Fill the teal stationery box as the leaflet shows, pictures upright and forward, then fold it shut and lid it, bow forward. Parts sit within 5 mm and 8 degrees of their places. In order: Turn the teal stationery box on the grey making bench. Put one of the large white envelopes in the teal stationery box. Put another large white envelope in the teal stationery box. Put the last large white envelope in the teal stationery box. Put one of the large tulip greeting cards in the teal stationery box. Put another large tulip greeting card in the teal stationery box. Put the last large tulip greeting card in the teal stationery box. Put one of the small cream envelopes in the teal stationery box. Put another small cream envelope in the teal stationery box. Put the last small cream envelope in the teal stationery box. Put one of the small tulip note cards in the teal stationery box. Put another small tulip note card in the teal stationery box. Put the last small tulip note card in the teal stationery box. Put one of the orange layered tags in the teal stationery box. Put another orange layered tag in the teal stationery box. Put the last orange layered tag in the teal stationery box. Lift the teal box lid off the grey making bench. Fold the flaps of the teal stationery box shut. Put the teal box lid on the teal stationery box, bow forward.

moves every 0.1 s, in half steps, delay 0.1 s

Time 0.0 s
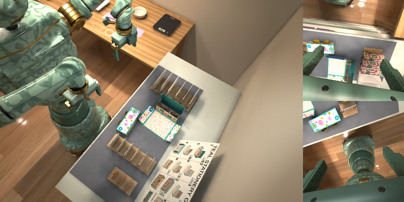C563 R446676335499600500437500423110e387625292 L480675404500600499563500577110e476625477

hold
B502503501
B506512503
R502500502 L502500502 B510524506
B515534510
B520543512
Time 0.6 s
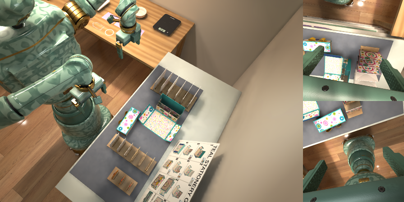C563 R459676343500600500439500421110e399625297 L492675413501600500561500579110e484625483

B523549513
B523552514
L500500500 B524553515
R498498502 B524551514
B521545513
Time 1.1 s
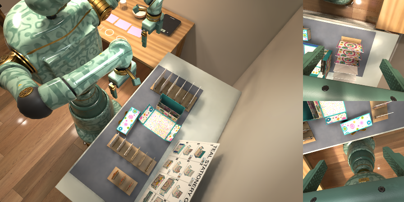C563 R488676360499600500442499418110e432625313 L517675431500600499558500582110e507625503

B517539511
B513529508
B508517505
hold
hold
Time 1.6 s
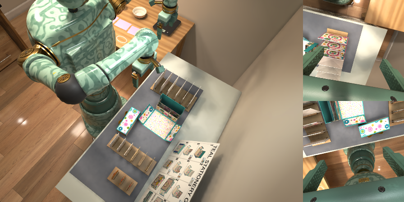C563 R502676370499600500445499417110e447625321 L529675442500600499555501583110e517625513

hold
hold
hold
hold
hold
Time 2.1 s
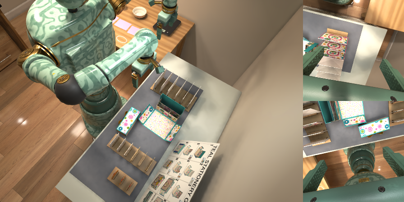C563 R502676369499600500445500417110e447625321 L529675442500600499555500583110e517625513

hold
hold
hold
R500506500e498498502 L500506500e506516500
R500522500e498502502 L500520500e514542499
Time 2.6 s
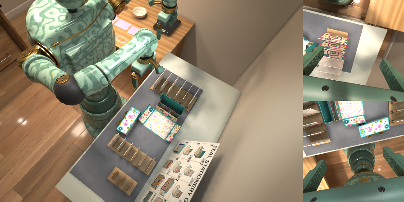C563 R501676369499600500445500417110e447624321 L528675441500600499555500583110e517626513

R500534500e498512502 L500532500e518560499
R500530500e500516500 L502532500e518562499
R498518500e498508500 L500520500e516550499
Re498496502 L498504502e508526500
R496498502 Le504510500
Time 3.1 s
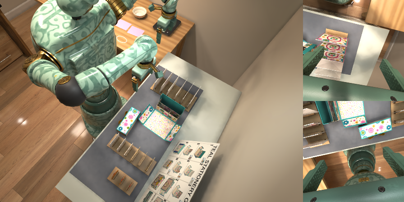C563 R501683369499600500445500417110e446626321 L529682441500600499556500583110e521639513

hold
hold
hold
R500506490500516500497 L500506490500500500497
R501512476500538500500 L503514476500500500487
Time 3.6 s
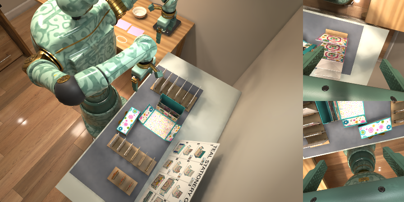C563 R501683369499600500440499420107e446627321 L529682441500600499556500583107e522639512

R504522460500560500495 L508526454
R506530448500578498489 L511536436500500500489
R506532442502586498500 L513544422
R504532442502588498494 L515548417498502500489
R506530444500588500500 L515550415
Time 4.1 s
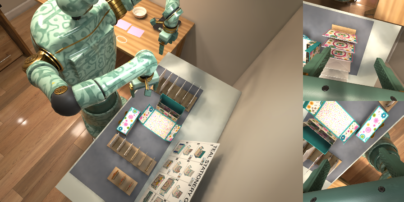C563 R503692353500600501401500488090e443633313 L533694420500600500556500583075e530637496

R506532444500588500494 L518552413498502498488
R506532444500586500500 L518552413
R504532444500588498494 L518550413498500500489
R504532444500588498500 L518550413498500500500
R506530444498588500494 L515552415498502498488
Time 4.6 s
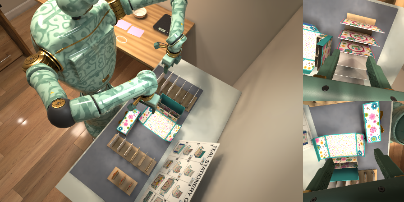C563 R505700339501600501420501560078e439640307 L537707399500600501557500582052e537641470

R506530444498586500500 L515550415
R504532444500588500494 L517550415498502500491
R504532444500588500500 L515548419
R504530444498588500494 L513542428498500498497
R506530444498586500500 L510530448498500498500
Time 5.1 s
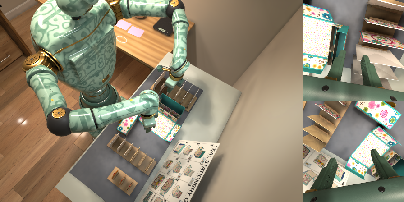C563 R507710322500600499500501600060e437647303 L542721375500600501558499582028e537651447

R504532446498588500494 L507518470
R504530444498588500500 L505506486
R504530444498586500494
R504532446498586500500
R506530446500586500494
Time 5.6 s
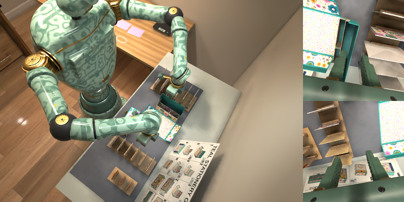C563 R509719306498600499575502566042e437655302 L543723372500600500558500582028e536653443

R506530446500588500500
R504532446498588500494
R504532444498588500500
R506530446500586500495
R506530446500586500500
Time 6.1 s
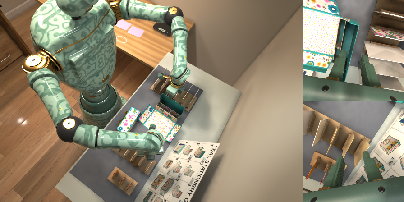C563 R511728291497600501599503488031e440663303 L543723372500600500558500582028e536653443

R506530448498582500497
R504524458498566500500
R503514470500546500500
R503506486500524500500
hold
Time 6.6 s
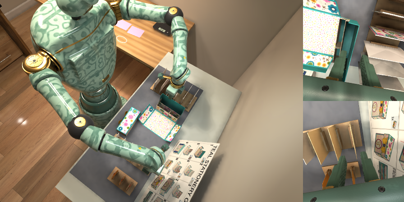C563 R512733283497600503583504445028e446668308 L543723372500600500558500582028e536653443

hold
R498498500
L498502500
L500508498
L502514496500500500497
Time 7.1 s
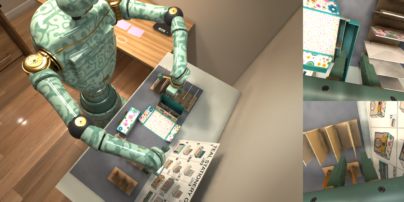C563 R512733283497600502583504445028e446668307 L543724372500600500558500582028e536653443

L504524496
L504532496498502498497
L502534498
L500532500
L498524500
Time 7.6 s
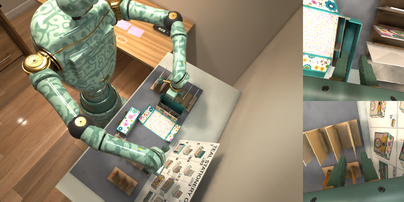C563 R512733283497600502583504445028e446668307 L544732371501600500558500581022e536659441

L498518500
hold
L500502502500500500497
hold
L500500500500500500481
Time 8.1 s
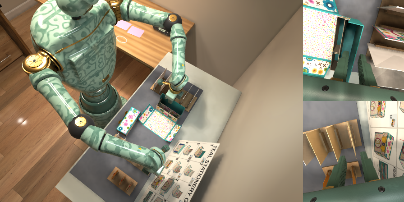C563 R512733282497600502583504445028e446668307 L544735371501600500559500581019e536660441

L498498500
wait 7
L500498502
hold
hold
hold
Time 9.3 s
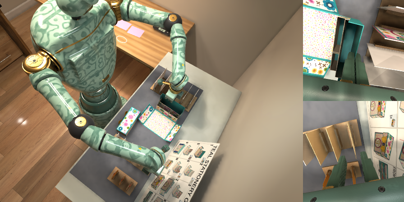C563 R512733283497600502583504445028e446668307 L544735371501600500559500581000e536660441

L498484500
L496468500
L490446498500506500500
L482432497500514500500
L468440495498526500500
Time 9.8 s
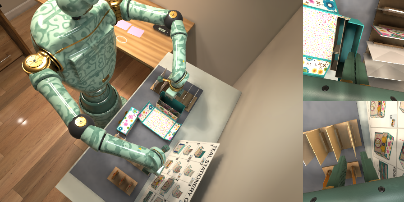C563 R512733282497600502583504445028e446668307 L542724371501600500563500578000e536654442

L456460492498538502500
L448480494500546502500
L442492498500550500500
L444498506500552500500
L445498512500554500500
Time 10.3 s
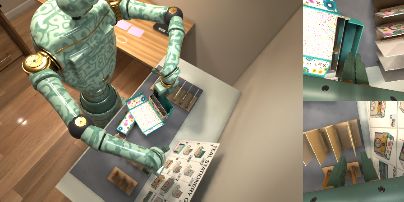C563 R512733282497600502583504445028e446668307 L528719370500600499590500544000e536652442

L449498518500552500500
L451498524500552500500
L453498530500552502500
L455498536500552502500
L458498544500552500500
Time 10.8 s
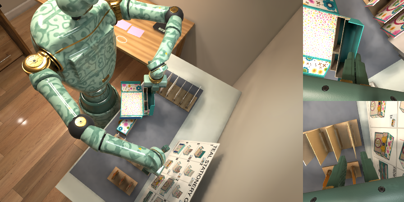C563 R512733282497600502583504445028e446668307 L514719377500600499600500494000e537654446

L462500549500550500500
L466510545500542502500
L474524537500532502500
L487538521500518500500
L496546508
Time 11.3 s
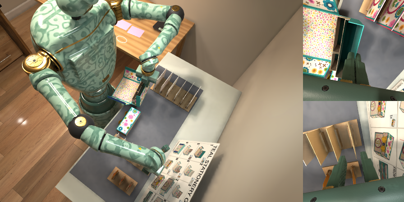C563 R512733283497600502583504445028e446668307 L507724387500600499591500459000e539659452

L498546502
L498542500502498502500
L500530500
L500520502
L498508502
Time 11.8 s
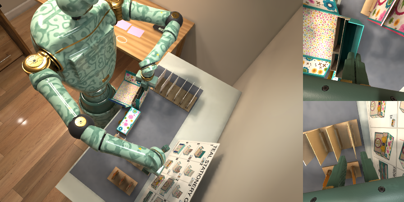C563 R512733282497600502583504445028e446668307 L507734387499600500592501460000e539666452

hold
L498500500
hold
hold
hold
L500498502498500500510
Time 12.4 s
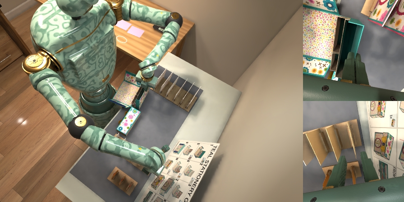C563 R512733282497600502583504445028e446668307 L507735387499600500592501460000e539667452

L500498500498500500509
hold
hold
L498492502500500500504
L498482502
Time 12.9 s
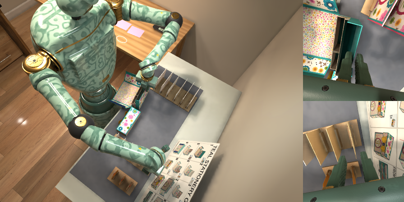C563 R512733282497600502583504445028e446668307 L507734387499600499592500460009e539666452

L500466500500500500507
L502450500
L522450501502502500500
L556464502502504500500
L582480503500506500504
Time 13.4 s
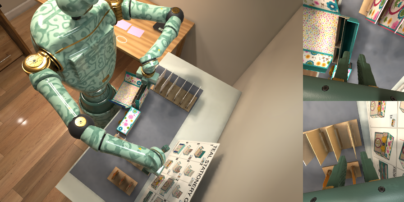C563 R511733282497600502583503445028e446668307 L510724387499600499591501459017e540659455

L598492506500506500500
L602500506502506500500
L600502504502506500500
L602502504500506500503
L600502504500506498500
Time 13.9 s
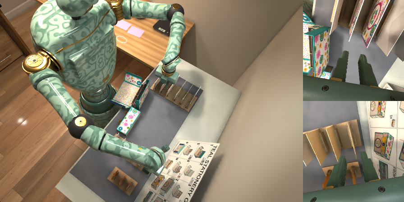C563 R512733282497600502583503445028e446668307 L537722388498600500589502454024e541662461

L600502504500506498500
L600502502500508498500
L602502502500508498500
L602502502500506498500
L598502504502506498504
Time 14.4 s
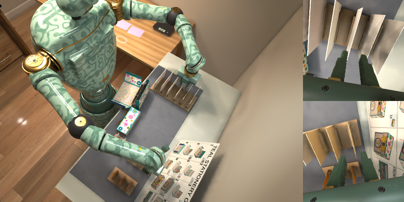C563 R512733282497600502583503445028e446668307 L566722389497600501585503448024e540666456

L590502502500506498500
L570502501500504498500
L548502502
L526500501500502498500
hold
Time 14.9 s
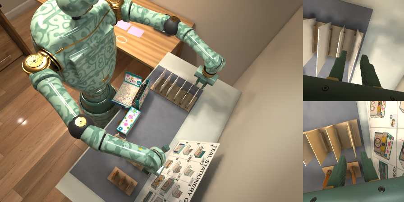C563 R512733282497600502583503445028e446668307 L585723390496600501583504445028e537667442

hold
hold
hold
hold
L498506500
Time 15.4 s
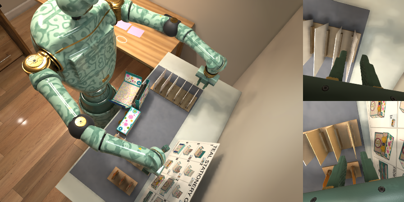C563 R512733283497600502583504445028e446668307 L585723390497600501583503444028e537668442

L498516500
L496530500
L494540500500500498494
L496544500
L498542502
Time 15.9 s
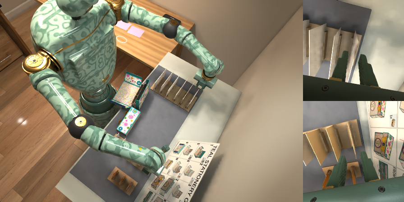C563 R512733283497600502583504445028e446668307 L585732390498600502583503444022e536672442

L498532502
L498518500
L498508500
L498502500500500500497
hold
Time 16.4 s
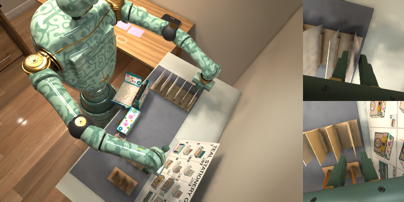C563 R512733283497600502583504445028e446668307 L584737390498600502583503444019e536675442

L498498502500500500481
L500498502
hold
hold
hold
L498486500
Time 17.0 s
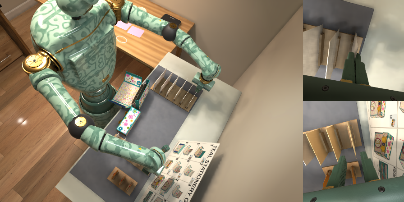C563 R512733282497600502583504445028e446668307 L584737390498600502583503444000e536675442

L500472500
L500456500
L500442500
L502422500
L500406500e502448500
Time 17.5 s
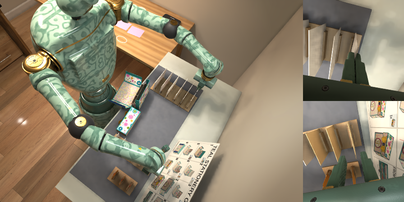C563 R512733283497600502583504445028e446668307 L585726390498600501583502444000e537668443

L492400500e502442504
L480404501
L452428502498496498500
L424456505498492496500
L406474510500492496500
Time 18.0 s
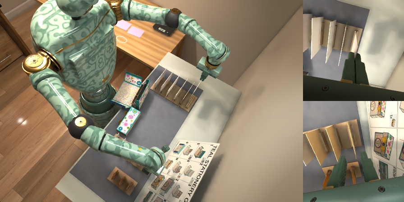C563 R512733282497600502583504445028e446668307 L577703390500600500584500446000e539656453

L396482510500492498500
L394484508500492498500
L394486508500492498500
L394486508498492498500
L394484508498492498500
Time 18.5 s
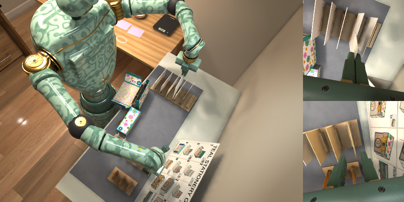C563 R512733282497600502583504445028e446668307 L550698392505600500588496453000e540649465

L396484508500492498500
L396486508500492498500
L396488506500494498500
L394490508500494498500
L402494508
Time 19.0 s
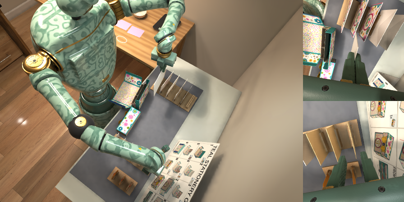C563 R512733283497600502583504445028e446668307 L521694394509600500591492459000e537639464

L410496506
L432498503
L456500502
L478500501
hold
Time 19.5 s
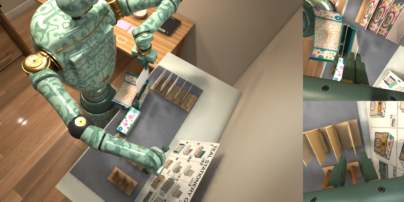C563 R512733283497600502583504445028e446668307 L503694395509600500591492460000e535634459

hold
L498514502
L498530502
L500550500
L502566500
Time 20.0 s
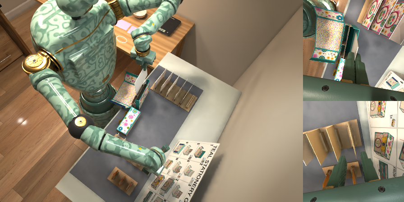C563 R512733283497600502583504445028e446668307 L503699396509600500591492460000e536639457

L502574502
L502572502
L500562502
L500546500
L498530498498500502500
